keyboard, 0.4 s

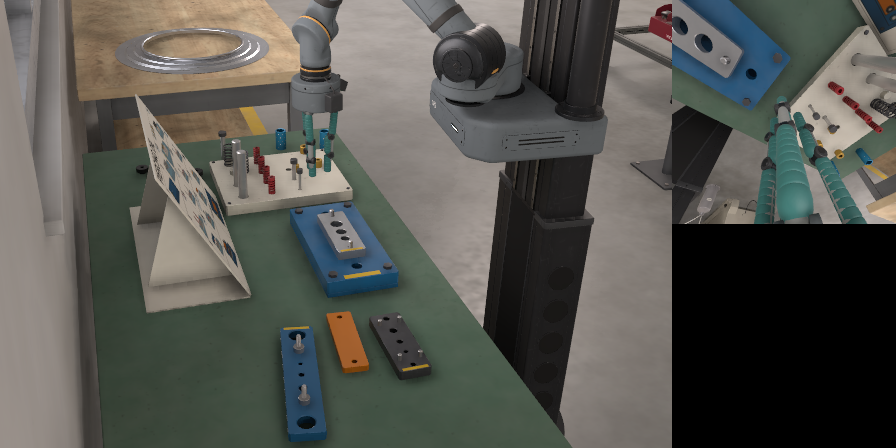R -37 767 1644, 1 100 -1, -99 0 -14, 30. Base. Camera 879, 0 48 88, 100 -1 0

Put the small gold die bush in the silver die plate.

> a30 r2 w86 e32 x4
